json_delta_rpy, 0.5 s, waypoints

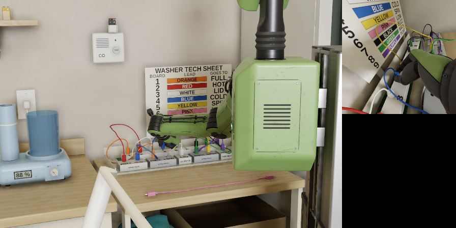R 365 -811 62, 42 -64 -64, -86 -51 -6, 1, tips 16 36 124, 17 58 126, 7 45 65, -10 43 57. Base. Camera 190 1037 542, 8 -98 -19, -100 -7 -1

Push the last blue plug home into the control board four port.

{"arm": {"position": {"x": 0.2, "y": 2.5, "z": -7.1}, "rotation": {"roll": 0.0, "pitch": 0.2, "yaw": 1.5}, "grip": 0.00, "thumb": {"thumb_x": 4.0, "thumb_y": 35.0, "thumb_z": -17.5}, "index": {"index_x": 6.5, "index_y": -35.6, "index_z": -19.1}, "middle": {"middle_x": 0.0, "middle_y": 0.0, "middle_z": -1.7}, "ring": {"ring_x": -1.0, "ring_y": 0.0, "ring_z": -1.1}}, "base": {"forward": 0.1, "left": 0.0, "turn_left": 0.0}}
